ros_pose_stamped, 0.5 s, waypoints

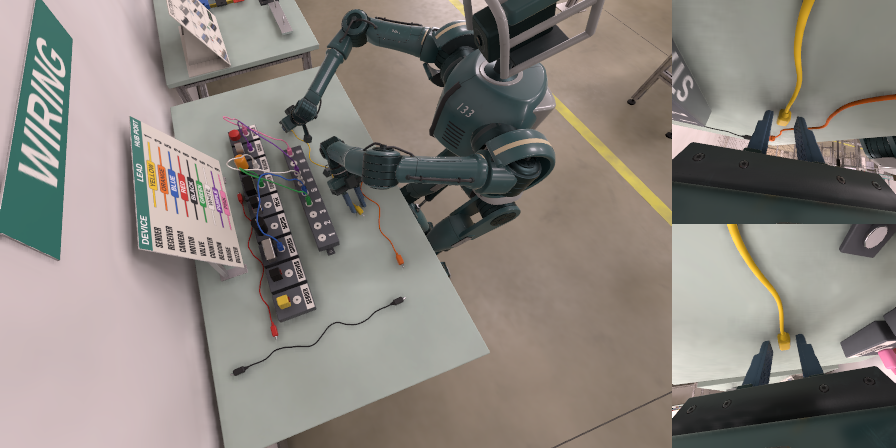R 591 -321 820, 37 -53 -77, 83 57 1, 33. L 389 89 819, -30 62 -72, -90 -44 -1, 30. Base. Camera 496 636 1740, -3 -47 -88, -99 14 -5
right_pose: {position: {x: 0.5907, y: -0.3207, z: 0.8202}, orientation: {x: 0.439, y: 0.831, z: -0.157, w: 0.304}}
right_gripper: {position: 0.0329}
left_pose: {position: {x: 0.3889, y: 0.0891, z: 0.8194}, orientation: {x: -0.789, y: 0.490, z: 0.313, w: 0.200}}
left_gripper: {position: 0.0299}
base: {forward: 0.0000, left: 0.0000, turn_left: 0.000}

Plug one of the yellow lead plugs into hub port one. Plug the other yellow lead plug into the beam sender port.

right_pose: {position: {x: 0.5910, y: -0.3206, z: 0.8195}, orientation: {x: 0.439, y: 0.831, z: -0.158, w: 0.304}}
right_gripper: {position: 0.0000}
left_pose: {position: {x: 0.3891, y: 0.0890, z: 0.8188}, orientation: {x: -0.789, y: 0.490, z: 0.313, w: 0.200}}
left_gripper: {position: 0.0000}
base: {forward: -0.0001, left: 0.0001, turn_left: 0.000}
